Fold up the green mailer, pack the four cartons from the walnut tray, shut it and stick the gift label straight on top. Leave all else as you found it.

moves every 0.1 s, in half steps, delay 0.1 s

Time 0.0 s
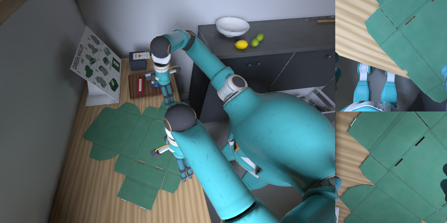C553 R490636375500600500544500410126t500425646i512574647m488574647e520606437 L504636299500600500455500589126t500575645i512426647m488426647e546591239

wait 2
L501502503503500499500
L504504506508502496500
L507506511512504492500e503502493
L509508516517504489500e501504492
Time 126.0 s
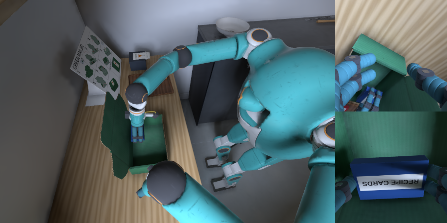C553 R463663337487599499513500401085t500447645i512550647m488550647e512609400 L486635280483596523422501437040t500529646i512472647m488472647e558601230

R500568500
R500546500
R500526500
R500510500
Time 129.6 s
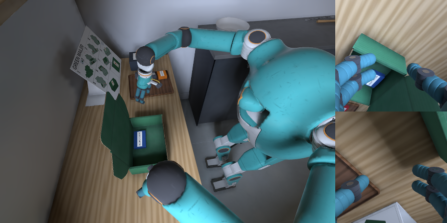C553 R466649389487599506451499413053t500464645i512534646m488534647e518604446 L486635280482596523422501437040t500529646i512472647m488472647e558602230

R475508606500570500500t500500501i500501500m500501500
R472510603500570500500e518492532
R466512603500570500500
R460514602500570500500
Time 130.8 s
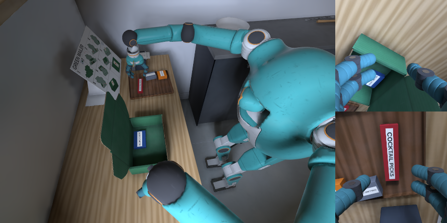C553 R452655430498599514400500491052t500464646i512534646m488534646e522605452 L486635280482596523422501437040t500529646i512472647m488472647e558601230

R501582503
R500564500
R501548498
R500534500
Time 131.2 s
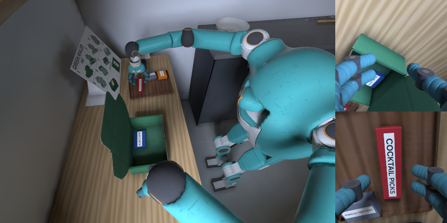C553 R453671431499599514400500491052t500464646i512534646m488534646e523612451 L486635280483596523422501437040t500529646i512472647m488472647e558601230

R500518500
hold
hold
Rt500505499i500496500m500496500
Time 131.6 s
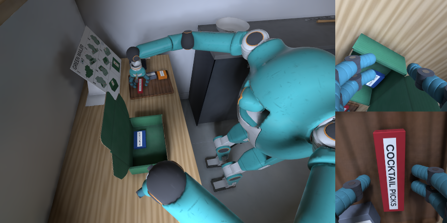C553 R453674431499599514400500490051t500465646i512533646m488533646e523613451 L486635280482596523422501437040t500529646i512472647m488472647e558601230

Ri500495500m500495500
Rt500505500
Rt500505500i500495500m500495500
Rt500504500i500495500m500495500
Rt500505500i500495500m500495500
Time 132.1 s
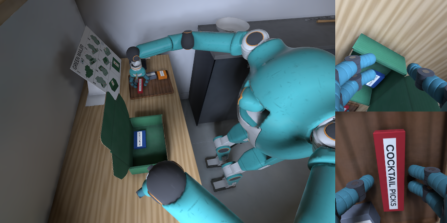C553 R453674431499599514400500490040t500471645i512528646m488528646e523613451 L486635280483596523422501437040t500529646i512472647m488472647e558601230

Rt500505500i500495500m500495500
Rt500505500i500495500m500495500
Rt500505500i500495500m500495500
Rt500500501i500495500m500495500
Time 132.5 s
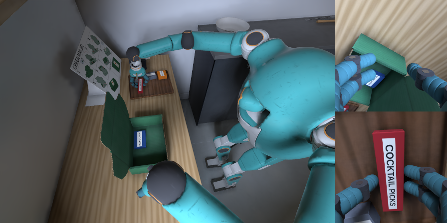C553 R453674431499599514400500490030t500476646i512523647m488523647e523613451 L486635280483596523422501437040t500529646i512472647m488472647e558601230

Rt500503499i500499499m500499499
Rt500507498i500497499m500496499
Rt500511496i500494498m500494498
hold
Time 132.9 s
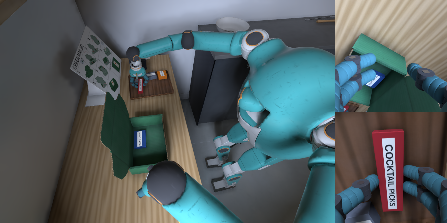C553 R453674431499599514400500490028t500477645i512522646m488522647e523613451 L486635280483596523422501437040t500529646i512472647m488472647e558601230

Rt500510497i500492498m500492498
hold
hold
R500484500
R500466500e500478506
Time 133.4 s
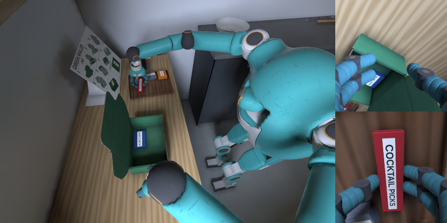C553 R453673431499599514400500490027t500478645i512522646m488522646e523613451 L486635280483596523422501437040t500529646i512472647m488472647e558602230

R501444496500492500500
R507430488500480500500
R514422463500462500500
R522428436500444500500
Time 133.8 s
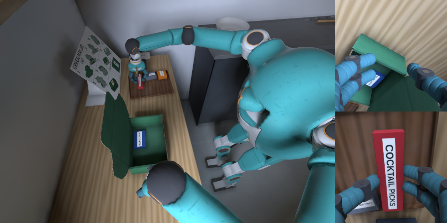C553 R454659427496599513403500476027t500478645i512522646m488522646e523606453 L486635280482596523422501437040t500529646i512472647m488472647e558602230

R528450419500434500500
R530474413500430500500
R534488408500428500500
R536492403500428500500e488496481
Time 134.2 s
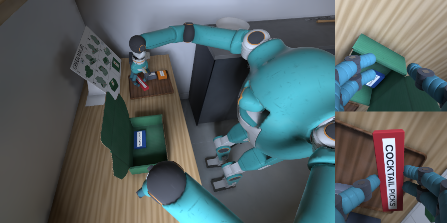C553 R460651408490599510428499431027t500478645i512522646m488522646e522604452 L486635280483596523422501437040t500529646i512472647m488472647e558602230

R536494398501430498500
R533492395500430500500
R530496392500430500500
R524498389500436500500
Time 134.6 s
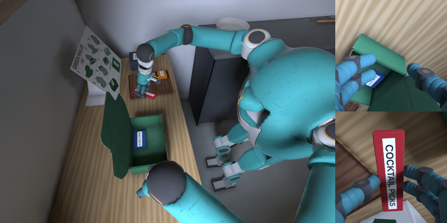C553 R467650386486599504473500404027t500478645i512522646m488522646e518604444 L486635280483596523422501437040t500529646i512472647m488472647e558602230

R520500384498454499500
R518500378498474499500
R518500372500484500500
R519498368500486500500e480492392
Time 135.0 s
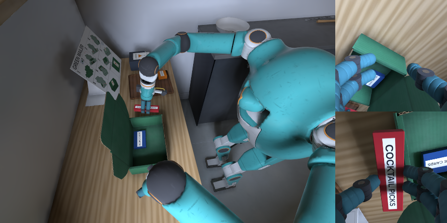C553 R472650359486599500498500400027t500478645i512522646m488522646e512606426 L486635280483596523422501437040t500529646i512472647m488472647e558601230

R518498370500486500500
R516498378500486500500
R515502390498484499500
R514504405497486501500
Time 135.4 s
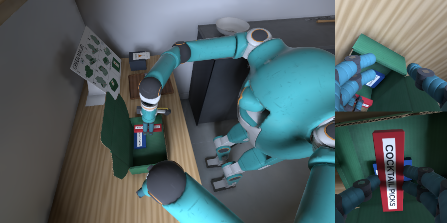C553 R476650330487599498511500401027t500478645i512522646m488522646e511604402 L486635279483596523422501437040t500529646i512472647m488472647e558601230

R510522421499490502500
R509544437
R504568465
R502584490
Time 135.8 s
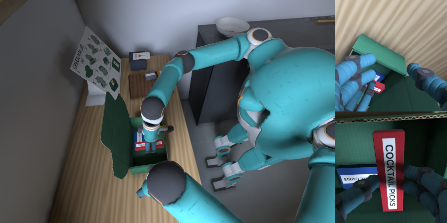C553 R477661319486599498514500401027t500478645i512522646m488522646e514607389 L486635279483596523422501437040t500529646i512472647m488472647e558601230

R499578502
R500562500
R501542498
R500524500
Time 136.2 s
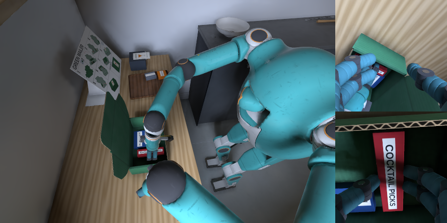C553 R477673319486599498514500401027t500478645i512522646m488522646e515615389 L486635280482596523422501437040t500529646i512472647m488472647e558601230

R499510502e499498502
Re497494501
hold
hold
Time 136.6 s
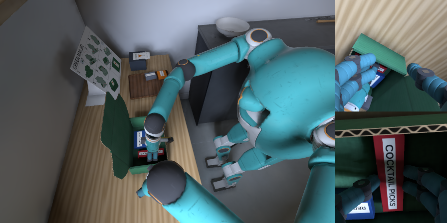C553 R477674319486599498514500401027t500478645i512522646m488522646e515614389 L486635280483596523422501437040t500529646i512472647m488472647e558601230

Rt500505499i500496499m500496499
Rt500501500i500499500m500499500
Rt500499500i500502500m500502500
Rt500497500i500503500m500503500
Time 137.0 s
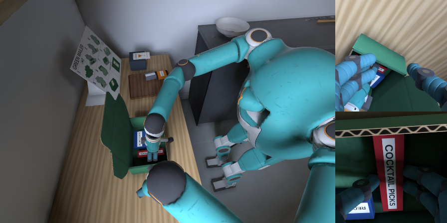C553 R477674319486599498514500401030t500476646i512523647m488523647e515614389 L486635280483596523422501437040t500529646i512472647m488472647e558601230

Rt500496500i500504500m500504500
hold
Ri500503500m500503500
Rt500499500
Rt500499500
